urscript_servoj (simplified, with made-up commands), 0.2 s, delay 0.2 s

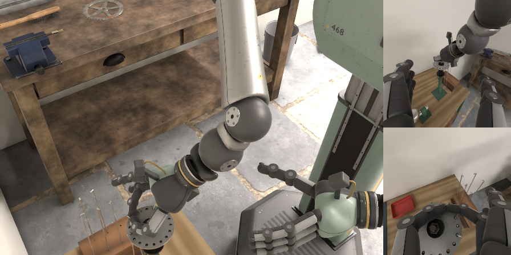R joints 106 -13 -124 63 -69 -17 -81, 736 17 1097, 69 -26 -67, -35 -93 0, 1, tips 0 -11 129, 23 81 144, 0 7 131, -23 81 144. L joints -47 106 18 130 19 -3 172, 554 176 1193, 68 -70 -20, -71 -70 3, 126, tips 0 76 145, 23 -74 147, 0 -74 147, -23 -74 147. Torso joints 833. Base. Camera 867 410 1761, -40 -57 -72, -83 56 1
right: servoj([1.8434, -0.2240, -2.1654, 1.1045, -1.2082, -0.3048, -1.4112])
right: rq_move(254)
right: set_thumb([0.000, -0.011, 0.129])
right: set_index([0.023, 0.081, 0.144])
right: set_middle([0.000, 0.007, 0.131])
right: set_ring([-0.023, 0.081, 0.144])
left: servoj([-0.8170, 1.8561, 0.3188, 2.2738, 0.3322, -0.0503, 3.0055])
left: rq_move(0)
left: set_thumb([0.000, 0.076, 0.145])
left: set_index([0.023, -0.074, 0.147])
left: set_middle([0.000, -0.074, 0.147])
left: set_ring([-0.023, -0.074, 0.147])
set_torso([0.833])
set_base([0.000, 0.000, 0.0000])

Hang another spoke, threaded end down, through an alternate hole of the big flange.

right: servoj([1.8748, -0.2070, -2.1474, 1.1451, -1.2196, -0.3008, -1.4112])
right: rq_move(216)
right: set_thumb([0.000, -0.020, 0.129])
right: set_index([0.023, 0.101, 0.131])
right: set_middle([0.000, 0.017, 0.131])
right: set_ring([-0.023, 0.100, 0.131])
left: servoj([-0.8166, 1.8556, 0.3186, 2.2746, 0.3321, -0.0508, 3.0050])
set_base([0.000, 0.000, 0.0004])
